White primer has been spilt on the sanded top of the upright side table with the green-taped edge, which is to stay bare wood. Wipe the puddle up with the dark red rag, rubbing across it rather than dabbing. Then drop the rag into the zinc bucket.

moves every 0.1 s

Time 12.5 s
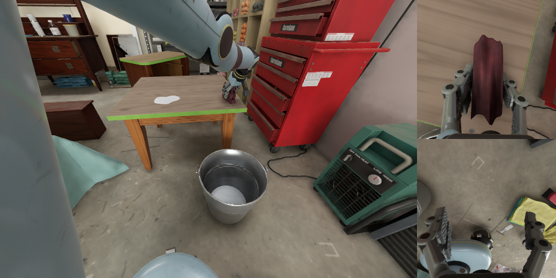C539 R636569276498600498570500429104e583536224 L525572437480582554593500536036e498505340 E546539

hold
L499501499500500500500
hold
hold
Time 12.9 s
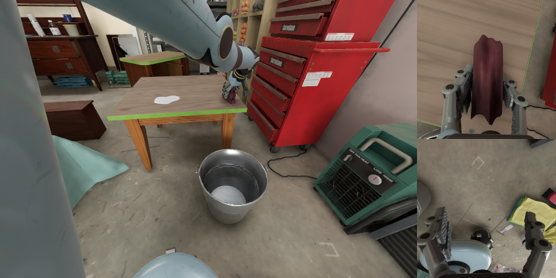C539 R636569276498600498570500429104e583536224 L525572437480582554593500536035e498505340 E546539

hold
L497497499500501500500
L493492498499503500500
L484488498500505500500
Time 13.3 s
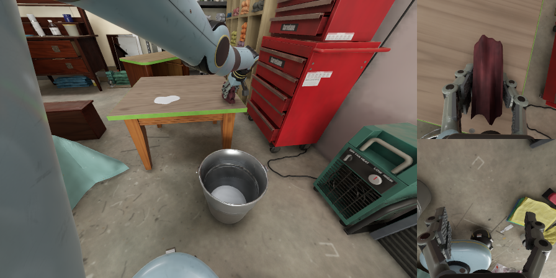C539 R637570276497600498570500428104e584537224 L527572437481582554594500534035e497511339 E546539

L473486496500507500500
L459492493500509500500
L449496492500511500500
L444499492500512500500
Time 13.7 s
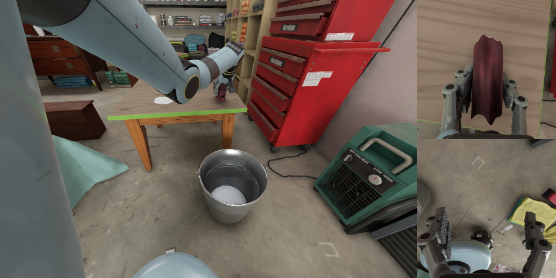C539 R636569276497600498570500429104e583536224 L510568435487582556597500523035e476526335 E546539

L444499492500512500500
L444499491500511500500
L444500491500511500500
L447501491500511500500
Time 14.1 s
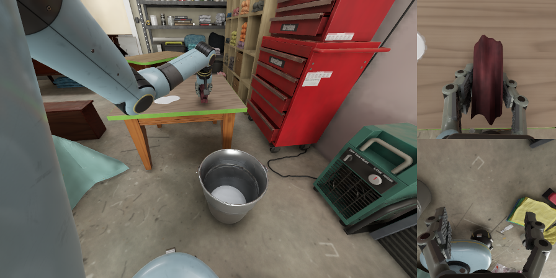C539 R636569276497600498570500429104e583536224 L488568431496582557600500508035e447530332 E546539

L452502493499510500500
L464507494499507500500
L476512497500504500500
L487515498
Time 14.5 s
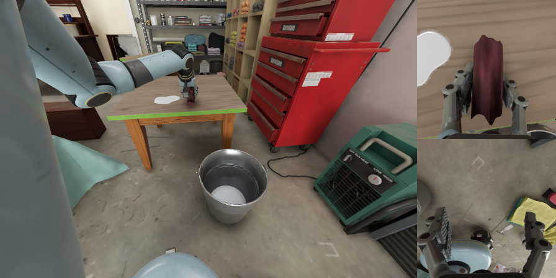C539 R636569276498600498570500429104e583536224 L473571429502582557600500497035e427525330 E546539

L492512499
L496509498
R500500500499500500500
hold
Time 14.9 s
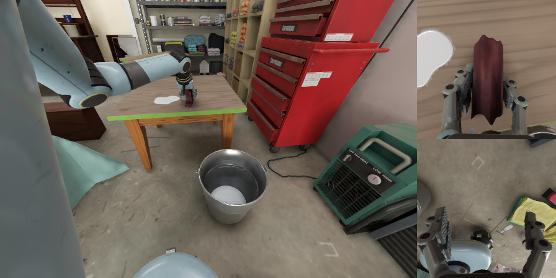C539 R633568276497600498570500428104e579535225 L470571430503581558600500496036e423524331 E546539

L497509499
hold
L496508499498499501500
L494506499
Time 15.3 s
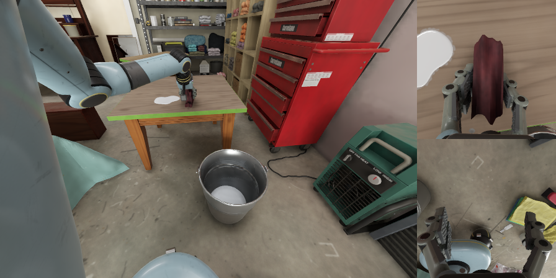C539 R633568276497600497570500428104e579535225 L470571430503581558600500496036e423524331 E546539

L489505499497499501500
L485504500
L481504501
L477504501
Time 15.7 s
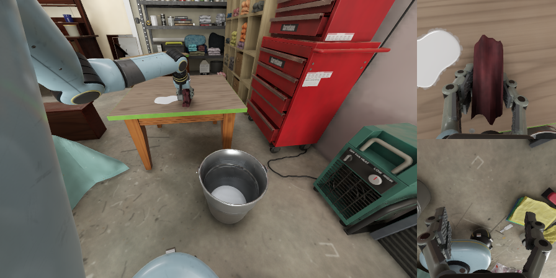C539 R636569276498600497570500429104e583536224 L468572429502582558600500496035e422522330 E546539

R499499500 L472503500
L469503500
L468503500
R500500500 L468504500
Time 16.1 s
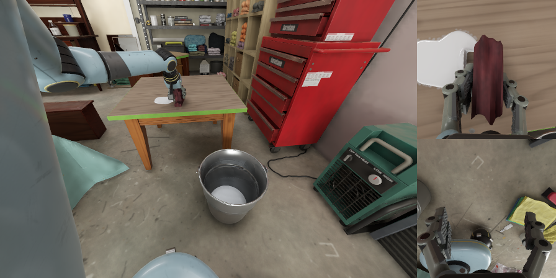C539 R636569276498600497570500429104e583536224 L457571429502582558600500496035e413515330 E546539

L467503500
L467503500
L467503500
L467503500
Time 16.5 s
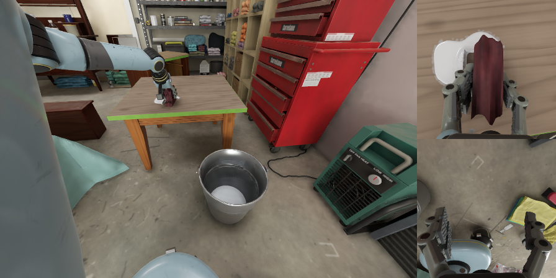C539 R636569276497600497570500429104e583536224 L446571430502582558600500496035e405505330 E546539

L467503500
L467503500
L468503500498498502500
L470503499498498504500
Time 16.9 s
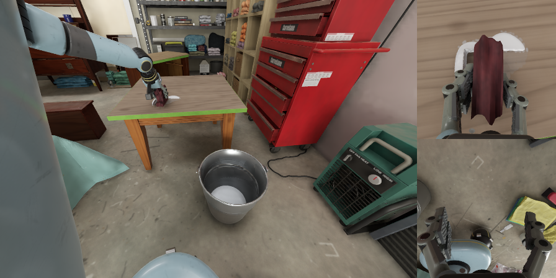C539 R636569276498600497570500429104e583536224 L434571430502582558600500496035e401494331 E546539

L473502499498498506500
L476502499498499507500
L479503499499500506500
L481503499499500505500
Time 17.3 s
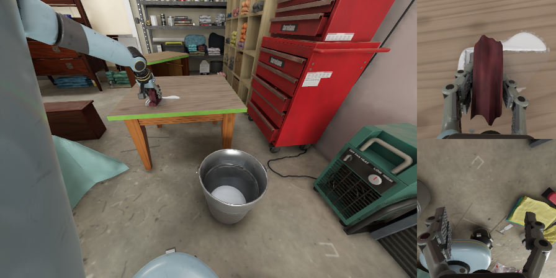C539 R636569276498600497570500429104e583536224 L426571431496582557600507497036e400488333 E546539

L482503499499499504500
L481503499
L481502500
L483502501499500500500
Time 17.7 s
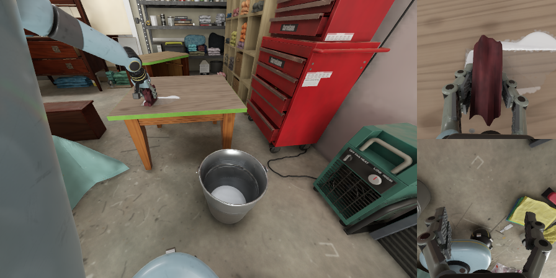C539 R633568276498600497570500428104e579535225 L418570432494582557599509497036e398482335 E546539

L486502503499500498500
L488502506499500497500
L490502509500499497500
L493502511500499496500
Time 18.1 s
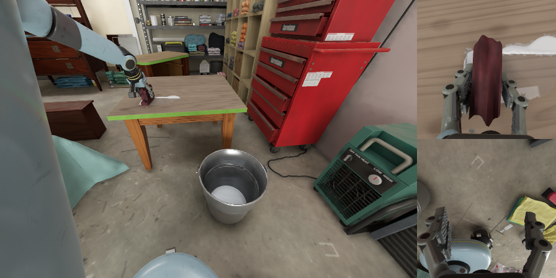C539 R636569276498600497570500429104e583536224 L415571433497582557600506497036e400486333 E546539

L495501514500500496500
L498501517500500496500
L500502519500500497500
L502502520
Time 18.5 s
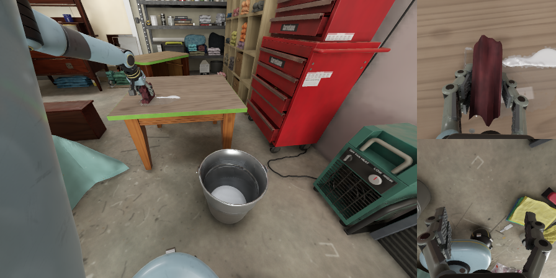C539 R636569276498600497570500429104e583536224 L413571440501583556600501498035e404498332 E546539

L502502520
L502502520500500500500
L502502517
L502502512
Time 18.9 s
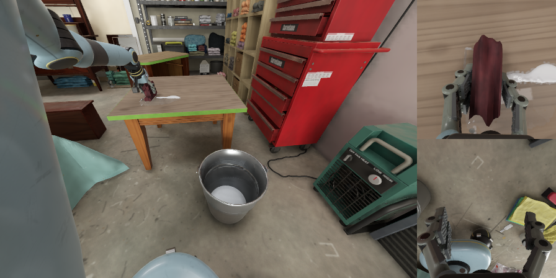C539 R636569276498600497570500429104e583536224 L413571447501583556600501498035e415506337 E546539

L501502507500500500500
hold
hold
hold
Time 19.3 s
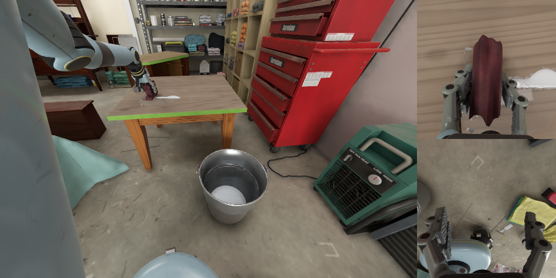C539 R636569276498600497570500429104e583536224 L414571449501583556600501497035e419507339 E546539

hold
hold
hold
hold
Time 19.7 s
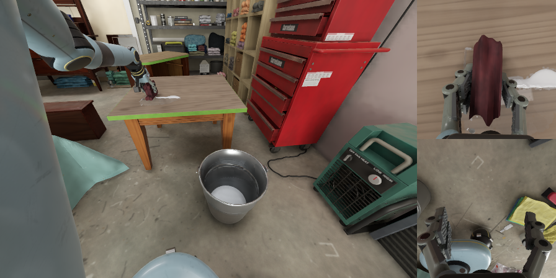C539 R636569276498600497570500429104e583536224 L414571449501583556600501497035e419507339 E546539

hold
hold
hold
hold
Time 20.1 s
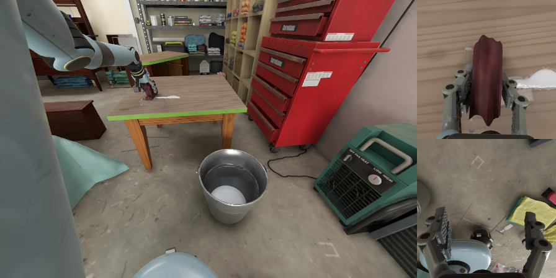C539 R636569276498600497570500429104e583536224 L414571449501583556600501497035e419507339 E546539

hold
hold
hold
L501503499500500500500
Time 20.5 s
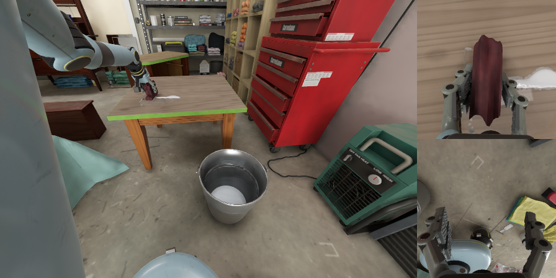C539 R636569276498600497570500429104e583536224 L414571449501583556600501497035e419507339 E546539

L503502500501501499500
L508502500
L513502499
L518502499
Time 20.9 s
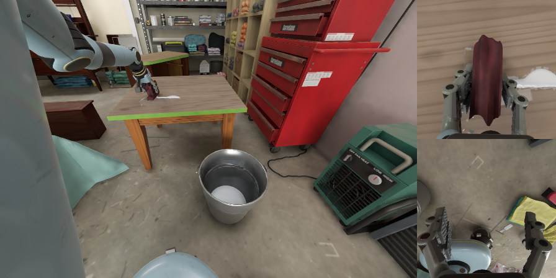C539 R636569276498600497570500429104e583536224 L417571449502582557600500496035e419507339 E546539

L521502499
L524502499
L526502498
L526502498
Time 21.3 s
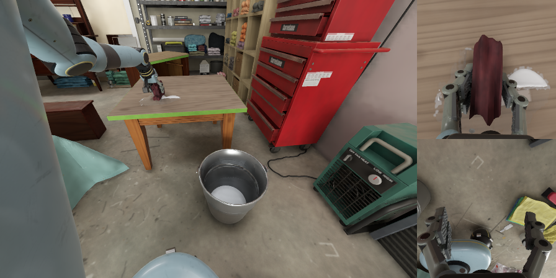C539 R636569276498600497570500429104e583536224 L426571449502582557600500496035e420509338 E546539

L526502498
L526502499500499500500
L527502499
L526501499
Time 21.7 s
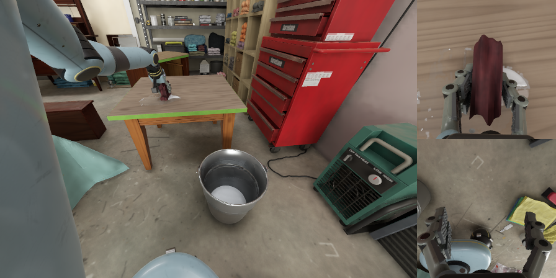C539 R636569276498600497570500429104e583536224 L436571449501582558600501497035e423513338 E546539

L526501498500500499500
L525501498500500498500
L524502499500500496500
L521502499500500494500
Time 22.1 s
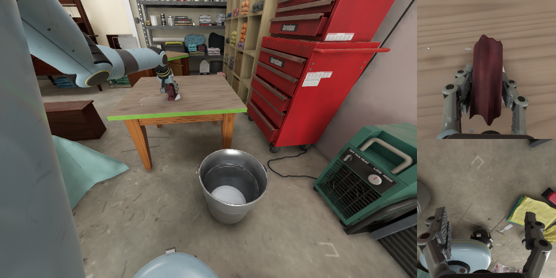C539 R636569276498600497570500429104e583536224 L446571448503582558600499497035e427515338 E546539

L519502499499500493500
L517502498499500495500
L516502499499500496500
L515502499
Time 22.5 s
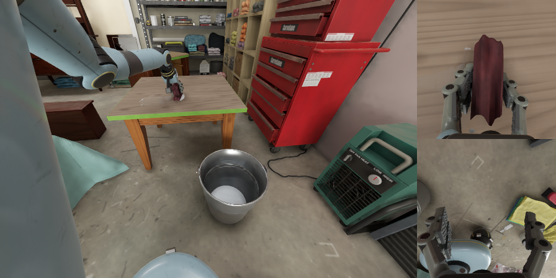C539 R636569276498600497570500429104e583536224 L453571448508582557600492497036e429517338 E546539

L515503499
L514502497500500500500
L513502496500500501500
L511502494500500502500
